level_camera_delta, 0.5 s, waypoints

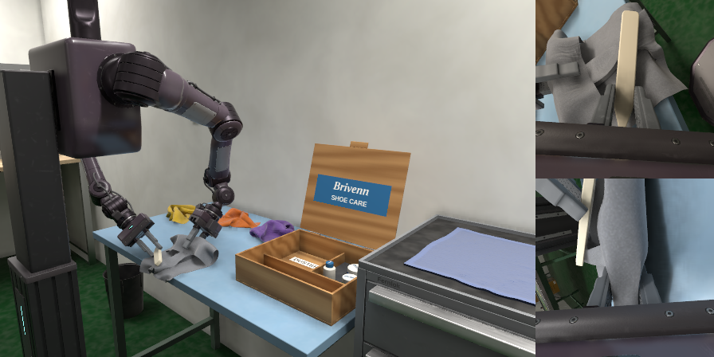R -259 488 1183, -49 71 -51, 49 71 51, 26. L -374 493 1178, 72 60 -35, -69 67 -27, 23. Base. Camera 523, 0 21 98, 100 0 0

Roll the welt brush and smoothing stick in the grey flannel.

R500500500500500500490 L479504515500500500478 B500500500
